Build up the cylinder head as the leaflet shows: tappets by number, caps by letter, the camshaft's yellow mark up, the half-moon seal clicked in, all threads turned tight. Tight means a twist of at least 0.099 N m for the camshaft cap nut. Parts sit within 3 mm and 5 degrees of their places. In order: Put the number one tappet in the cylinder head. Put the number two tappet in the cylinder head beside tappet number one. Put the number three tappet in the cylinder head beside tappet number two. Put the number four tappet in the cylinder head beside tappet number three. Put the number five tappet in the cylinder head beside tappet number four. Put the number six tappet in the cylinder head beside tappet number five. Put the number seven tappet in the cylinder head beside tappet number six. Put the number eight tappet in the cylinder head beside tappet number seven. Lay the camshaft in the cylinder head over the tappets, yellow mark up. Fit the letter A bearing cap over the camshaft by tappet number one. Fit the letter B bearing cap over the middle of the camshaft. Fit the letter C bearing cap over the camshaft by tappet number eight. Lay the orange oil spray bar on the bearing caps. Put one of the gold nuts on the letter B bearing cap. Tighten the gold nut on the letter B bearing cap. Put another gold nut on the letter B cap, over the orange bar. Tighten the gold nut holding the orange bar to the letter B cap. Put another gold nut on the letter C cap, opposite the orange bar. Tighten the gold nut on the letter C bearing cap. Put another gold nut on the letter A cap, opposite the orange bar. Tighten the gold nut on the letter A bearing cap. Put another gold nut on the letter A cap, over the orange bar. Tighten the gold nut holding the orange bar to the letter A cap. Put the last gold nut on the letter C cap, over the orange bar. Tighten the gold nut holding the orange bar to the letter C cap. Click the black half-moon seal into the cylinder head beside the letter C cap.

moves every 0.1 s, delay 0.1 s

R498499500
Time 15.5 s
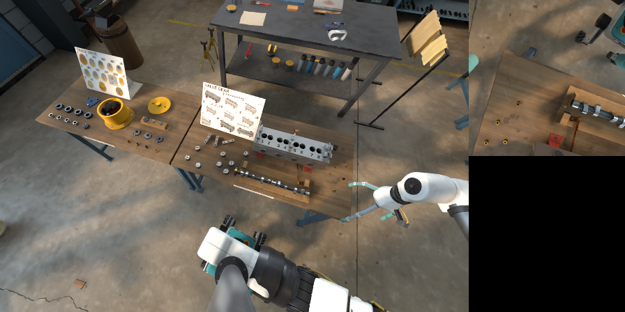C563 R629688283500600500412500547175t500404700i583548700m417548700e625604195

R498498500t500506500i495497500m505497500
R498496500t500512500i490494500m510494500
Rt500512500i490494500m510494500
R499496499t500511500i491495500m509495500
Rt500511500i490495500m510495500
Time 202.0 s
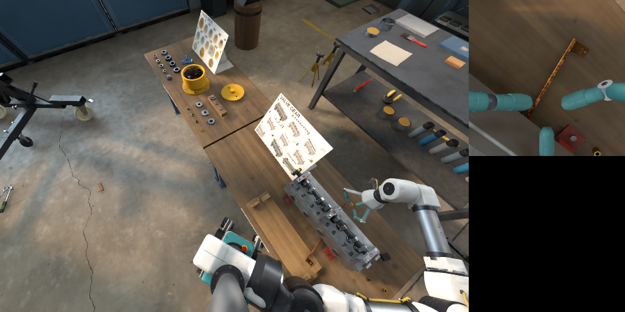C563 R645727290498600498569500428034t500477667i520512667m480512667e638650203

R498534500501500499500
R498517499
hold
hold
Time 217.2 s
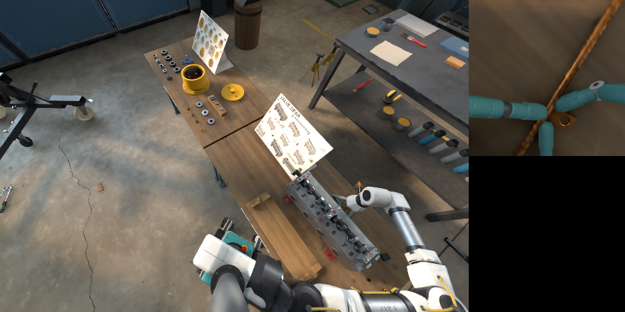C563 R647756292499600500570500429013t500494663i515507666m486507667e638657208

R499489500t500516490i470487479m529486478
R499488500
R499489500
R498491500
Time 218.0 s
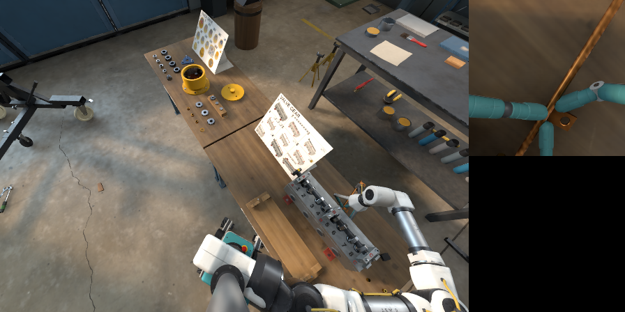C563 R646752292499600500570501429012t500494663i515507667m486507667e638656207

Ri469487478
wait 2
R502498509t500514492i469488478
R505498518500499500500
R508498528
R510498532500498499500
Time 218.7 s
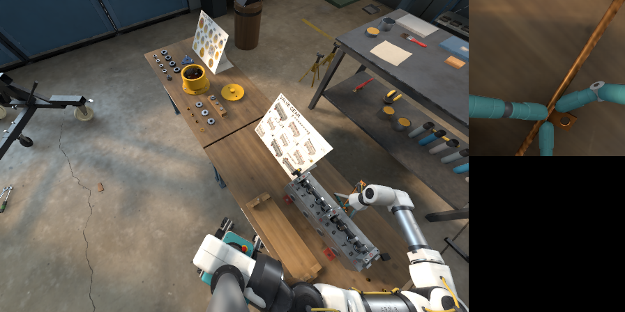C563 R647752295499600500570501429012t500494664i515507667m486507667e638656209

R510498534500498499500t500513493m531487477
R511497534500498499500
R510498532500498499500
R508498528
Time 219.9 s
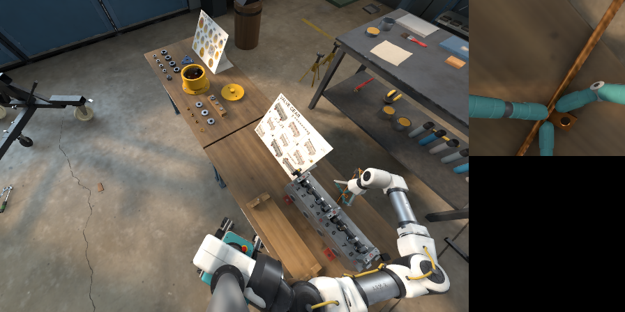C563 R654755312500600500573500431012t500494664i515508667m486507667e637659228

R512498508
R516498510
R519498511
R520498512
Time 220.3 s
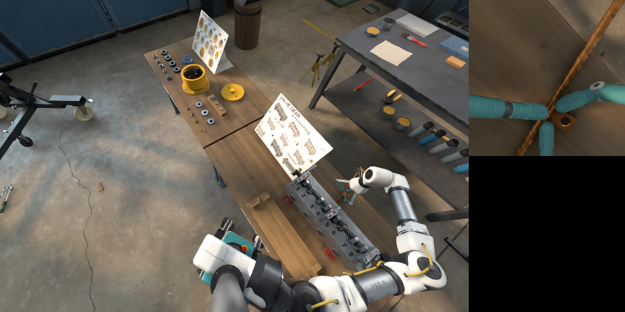C563 R657755314500600500573500431012t500494664i515508667m486507667e636660231

R520498512t500510496
R519498512
R519498512
R519498511
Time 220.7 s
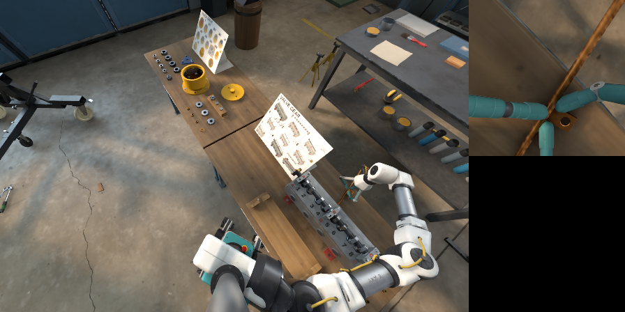C563 R664755318500600499573500431012t500494664i515508667m486507667e635661237

R517498510
R514497509t500509497i468489476m532489475
hold
hold
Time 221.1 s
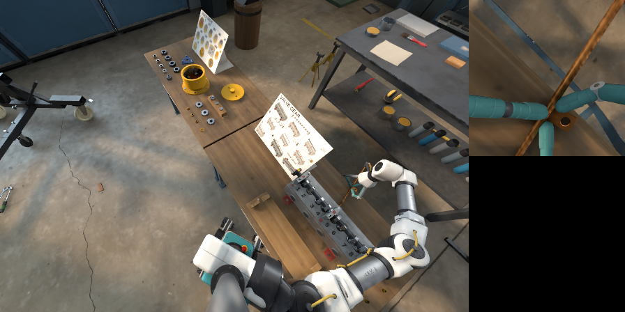C563 R670756321500600499573500431012t500494664i515508667m486507667e633662243

R498498499
R495498498
hold
hold
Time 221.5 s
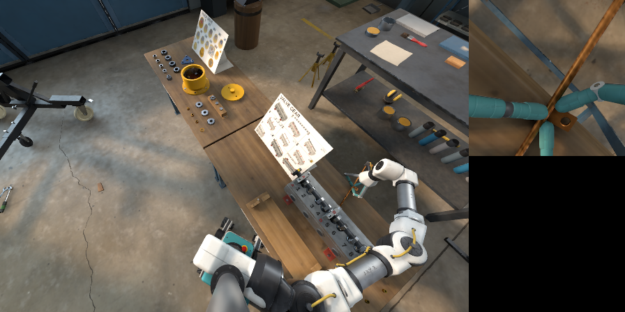C563 R671755322500600500573500431012t500494664i515508667m486508667e633662244

Rt500508498i467490476
R498498499
hold
hold
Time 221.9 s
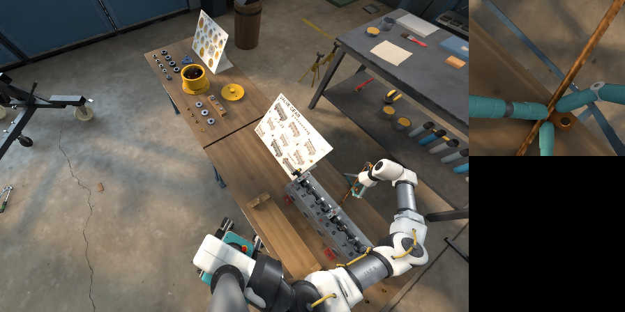C563 R671755322500600500573500431012t500494665i515508667m486508667e633662243

R498488499
R498476499e501489500
R498457500t500507498i467490475m533489474e502481498
R498444499e502475496
R499432499
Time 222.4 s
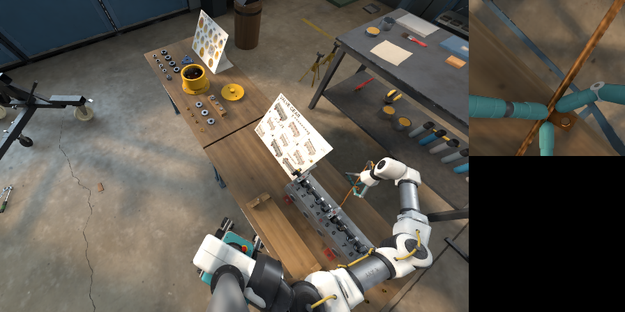C563 R670752322500600500573500431012t500494665i515508667m486508667e633659242

R499426499
R499422499t500506499
R498421499
R497422494
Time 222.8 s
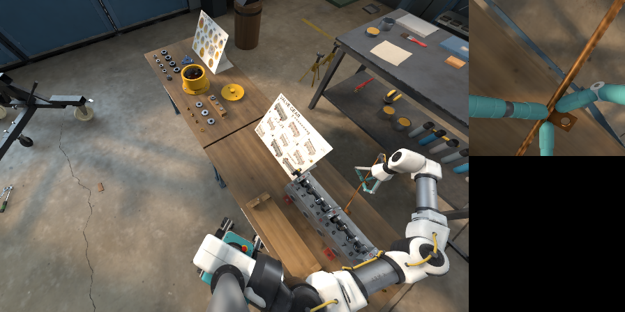C563 R671728322500600500573500431013t500494665i515508667m486508667e634649240

R496426486499501501500
R494440467500507500500
R492457449500516500500
R491476433500527500500
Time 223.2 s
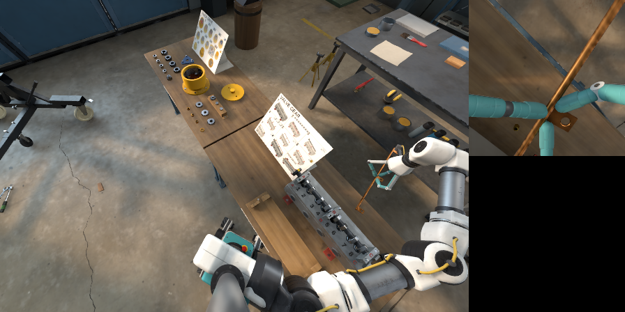C563 R670705319500600500572500430013t500494666i515508667m486508667e635640237

R489489427499535500500
R489496429499540500500e504507431
R488498433499543500500e500509435
R489498437500544500500e497510440
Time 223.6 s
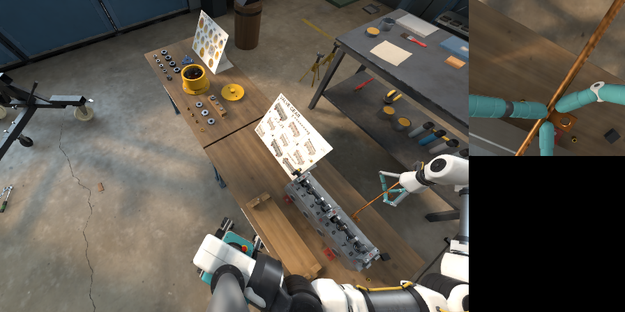C563 R667699297501600500544500410013t500494666i515508667m486508667e637640214

R489499440500545501500e495514444
R490499443500545501500e492514448
R490499444500545501500
R491498446500545500500
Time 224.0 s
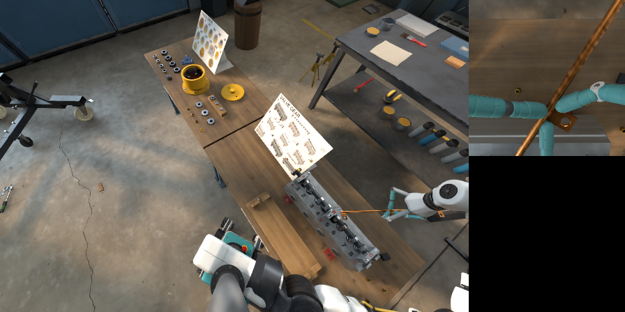C563 R664699277501600500496500400013t500494666i515508667m486508667e636644194

R491498446500544500500
R491498447500544500500
R491498446500544500500
R491499445500545500500
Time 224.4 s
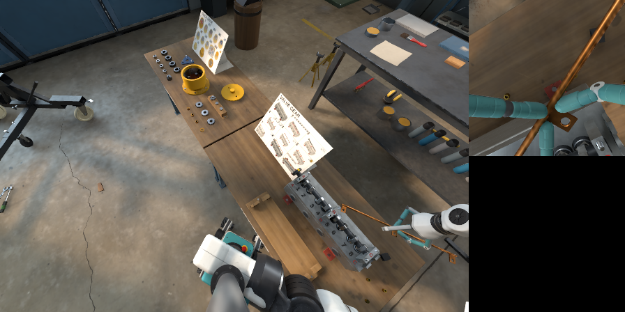C563 R661699260501600501448501414013t500494666i515508667m486508667e631649179

R490498444500545500500
R490499443500545500500
R490498441500544500500
R489499437500544501500
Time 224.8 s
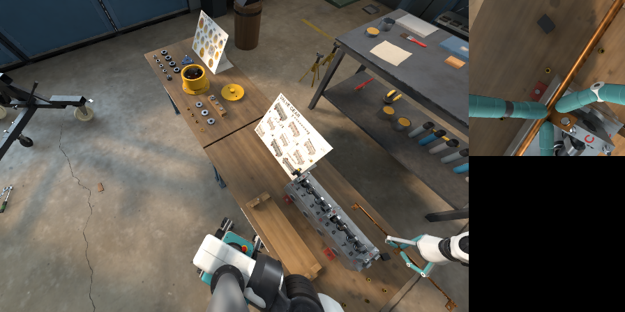C563 R659699242502600501413502450013t500494666i515508667m486508667e624655165

R489499433500544501500
R488501429500542501500
R489506428500537500500
R489521437500526500500
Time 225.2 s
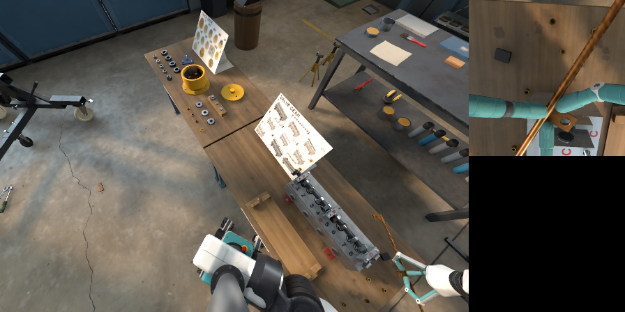C563 R655699222502600501400502498013t500494666i515508667m486508667e613661150

R491539450500516500500
R494557469
R497568484499502500500
R498573494
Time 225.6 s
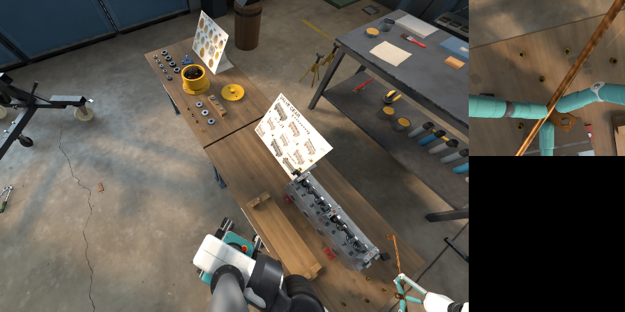C563 R653710204502600501402502522013t500494666i515508667m486508667e599667138

R498574499
R498572500
R498568500
R498557500
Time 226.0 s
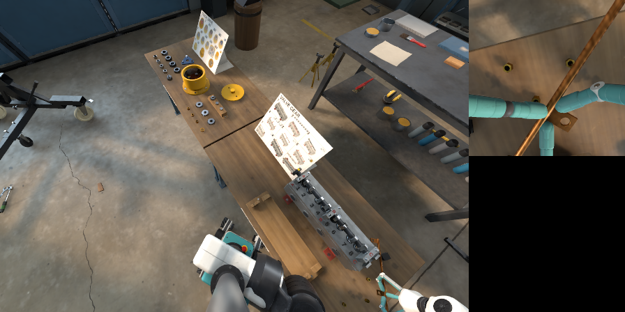C563 R653731202501600499402501522013t500494666i515508667m486508667e594667135

R498544500
R498526500
R498512500
R499503500
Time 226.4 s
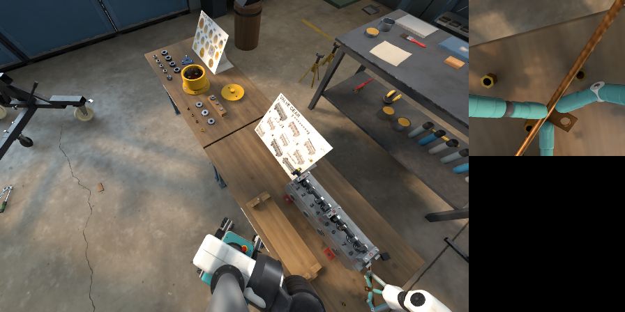C563 R652751202501600500402501522013t500494666i515508667m486508667e594668135

hold
hold
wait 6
R499498501
hold
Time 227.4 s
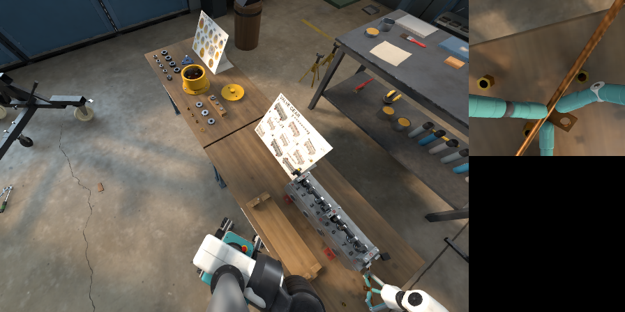C563 R652752202502600500402502522013t500494666i515508667m486508667e594668135

hold
R500497501500501498500
R500496501499501496500
R500496501498501497500
R499497501496500498500
R499498501495500500500
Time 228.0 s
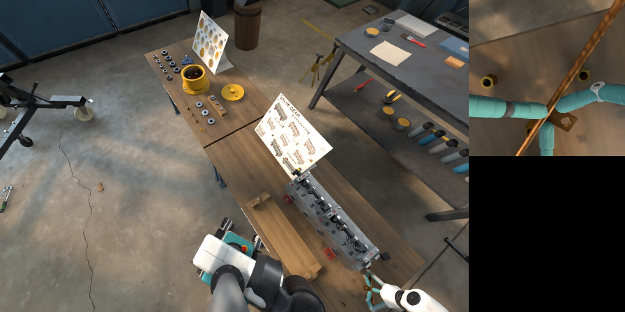C563 R653751203505600499403505523013t500494666i515508667m486508667e594667134

R499498501494500501500
hold
R499498499
R497499496499500500500
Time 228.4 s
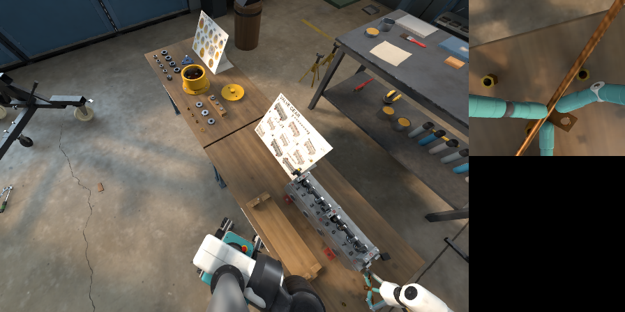C563 R653751202504600493403505522013t500494666i515508667m486508667e597666136

R494499492
R491499487
R489498483e483502488
R488498480e480505488
